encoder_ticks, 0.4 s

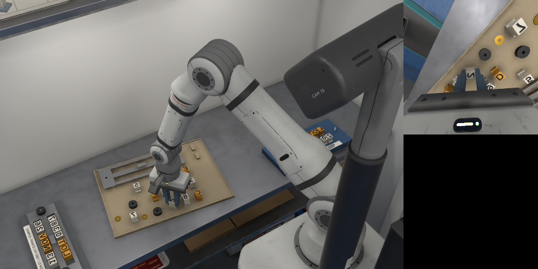R joints -26 46 112 1 22 76, 494 216 33, 0 0 -100, 76 65 0, 21. Torso joints 587. Base. Camera -361 558 1159, 64 -34 -68, -50 -86 -4
1749,2572,3328,2054,2293,2907,21,587,0,0,2048

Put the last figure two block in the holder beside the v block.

1749,2565,3330,2054,2298,2908,0,587,0,0,2048
